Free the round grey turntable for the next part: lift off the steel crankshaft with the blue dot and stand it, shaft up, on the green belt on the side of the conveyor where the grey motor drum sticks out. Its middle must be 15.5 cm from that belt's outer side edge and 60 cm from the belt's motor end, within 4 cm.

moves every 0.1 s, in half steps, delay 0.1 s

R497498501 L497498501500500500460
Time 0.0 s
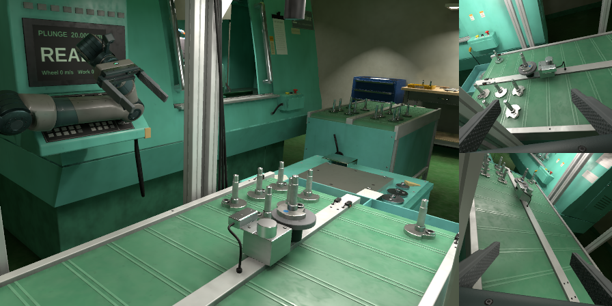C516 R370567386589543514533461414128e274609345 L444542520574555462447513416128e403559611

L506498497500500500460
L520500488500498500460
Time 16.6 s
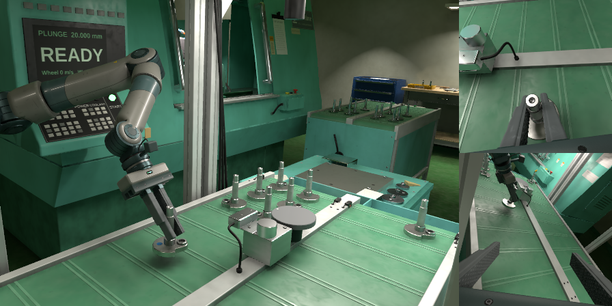C516 R370567386589543514533461414128e274608345 L474608447554577465446500416020e434517547

L451504485
L446516482
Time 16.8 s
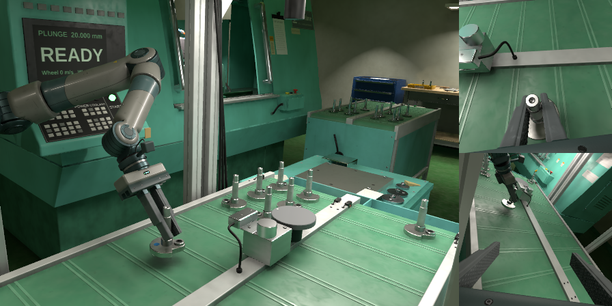C516 R370567386589543514533461414128e274608345 L470608446554577465446500416020e435516545

L457528486500502500500
L471534491
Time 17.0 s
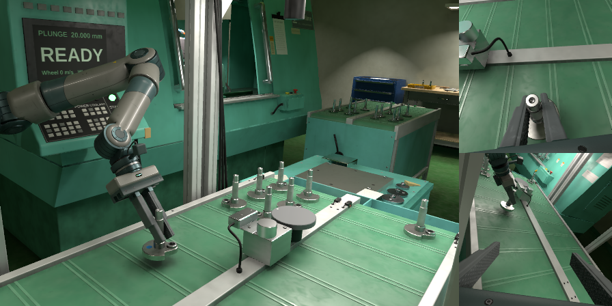C516 R370567386589543514533461414128e274608345 L466611444554577465445500416020e435517543

L483530498
L490522501
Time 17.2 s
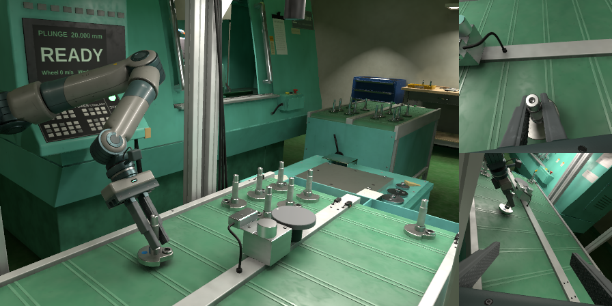C516 R370567386589543514533461414128e274608345 L465613444553577465445500416020e436518542

L493510501
hold
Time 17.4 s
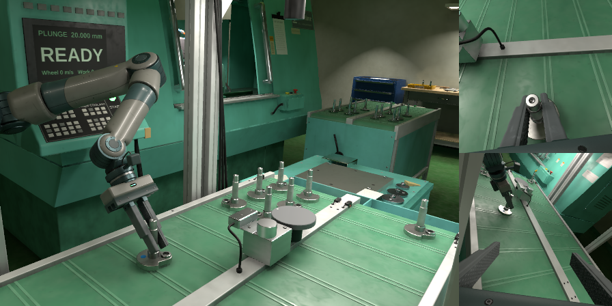C516 R370567386589543514533461414128e274608345 L465615444553577465445500417020e436520541

hold
hold
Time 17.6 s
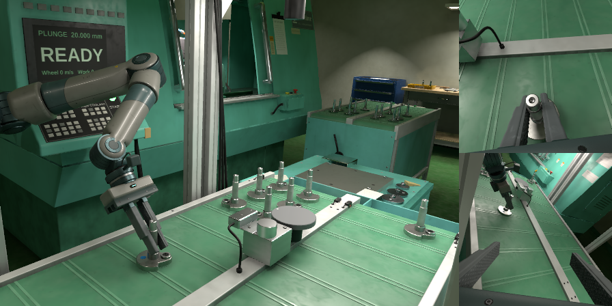C516 R370567386589543514533461414128e274608345 L465616444553577465445500417020e437520541

L497500501500500500540
L497500501500500500540
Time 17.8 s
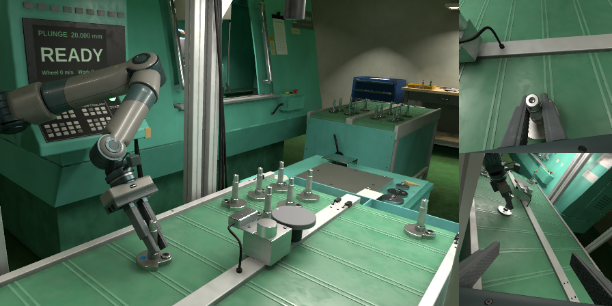C516 R370567386589543514533461414128e274608345 L465616444553577465445500417031e437520541

L497500501500500500540
L499500502500500500518
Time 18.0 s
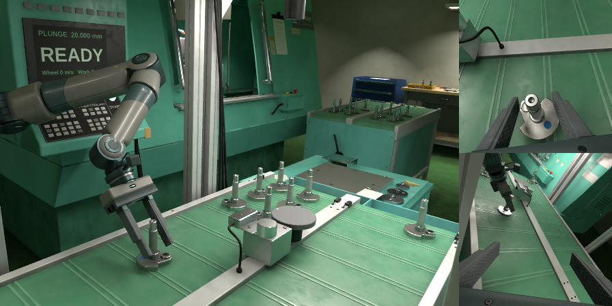C516 R370567386589543514533461414128e274608345 L465616444553577465445500417060e437520541

L499500502
hold
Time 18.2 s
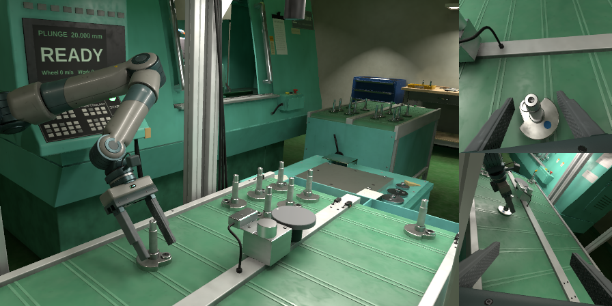C516 R370567386589543514533461414128e274608345 L465616444553577465445500417077e437520541

L493490505
L485476510
L474454518
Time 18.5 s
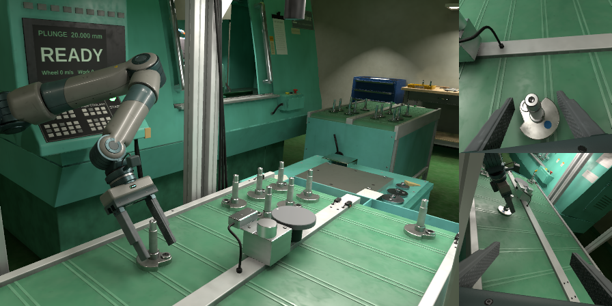C516 R370567386589543514533461414128e274608345 L465616444553577465445500417077e437520541

L463434523
L454414530
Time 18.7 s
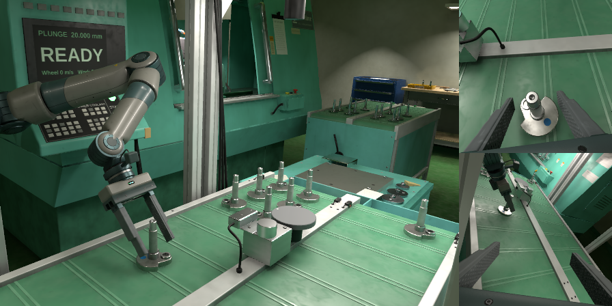C516 R370567386589543514533461414128e274608345 L462612446553577465445500417077e435517544

L449400532
L451396532
